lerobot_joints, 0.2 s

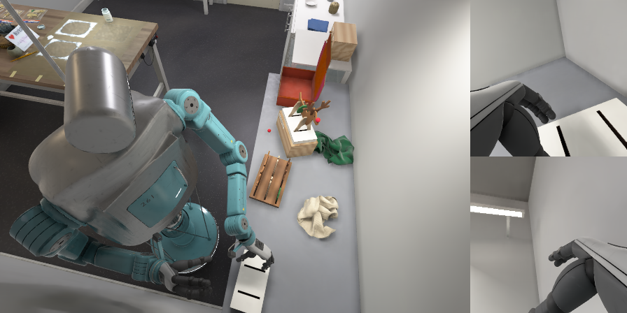R joints -16 11 -19 133 -157 -9 -156, 389 -90 428, 72 69 4, 39 -45 80, 96, tips 15 -12 123, 21 106 124, 4 106 125. L joints 32 17 -60 89 -3 -64 98, 499 45 95, 18 -38 -91, -90 -43 0, 87, tips 15 32 112, 21 -68 125, 5 -72 125. Torso joints 441. Base. Camera 472 -92 1108, -28 42 -86, 82 58 1
{"right_j1.pos": -15.6, "right_j2.pos": 10.8, "right_j3.pos": -18.7, "right_j4.pos": 133.0, "right_j5.pos": -157.0, "right_j6.pos": -9.3, "right_j7.pos": -156.3, "right_grip.pos": 100, "right_thumb_x.pos": 15.0, "right_thumb_y.pos": -12.0, "right_thumb_z.pos": 123.1, "right_index_x.pos": 21.2, "right_index_y.pos": 105.6, "right_index_z.pos": 124.2, "right_middle_x.pos": 4.0, "right_middle_y.pos": 106.3, "right_middle_z.pos": 125.3, "left_j1.pos": 31.6, "left_j2.pos": 17.4, "left_j3.pos": -60.2, "left_j4.pos": 88.9, "left_j5.pos": -3.4, "left_j6.pos": -64.3, "left_j7.pos": 97.8, "left_grip.pos": 90, "left_thumb_x.pos": 15.1, "left_thumb_y.pos": 31.5, "left_thumb_z.pos": 111.5, "left_index_x.pos": 20.8, "left_index_y.pos": -68.2, "left_index_z.pos": 125.1, "left_middle_x.pos": 4.6, "left_middle_y.pos": -72.4, "left_middle_z.pos": 125.0, "t1.pos": 440.6, "forward.pos": 0.0, "left.pos": 0.0, "turn_left.pos": 0.0}

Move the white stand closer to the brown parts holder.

{"right_j1.pos": -15.6, "right_j2.pos": 10.8, "right_j3.pos": -18.7, "right_j4.pos": 133.0, "right_j5.pos": -157.0, "right_j6.pos": -9.3, "right_j7.pos": -156.3, "right_grip.pos": 100, "right_thumb_x.pos": 15.0, "right_thumb_y.pos": -12.0, "right_thumb_z.pos": 123.1, "right_index_x.pos": 21.2, "right_index_y.pos": 105.6, "right_index_z.pos": 124.3, "right_middle_x.pos": 4.0, "right_middle_y.pos": 106.3, "right_middle_z.pos": 125.3, "left_j1.pos": 31.6, "left_j2.pos": 17.3, "left_j3.pos": -60.2, "left_j4.pos": 88.9, "left_j5.pos": -3.4, "left_j6.pos": -64.3, "left_j7.pos": 97.8, "left_grip.pos": 87, "left_thumb_x.pos": 15.0, "left_thumb_y.pos": 31.7, "left_thumb_z.pos": 111.4, "left_index_x.pos": 20.7, "left_index_y.pos": -64.2, "left_index_z.pos": 125.1, "left_middle_x.pos": 3.6, "left_middle_y.pos": -68.4, "left_middle_z.pos": 125.0, "t1.pos": 440.6, "forward.pos": -0.2, "left.pos": 0.1, "turn_left.pos": 0.0}
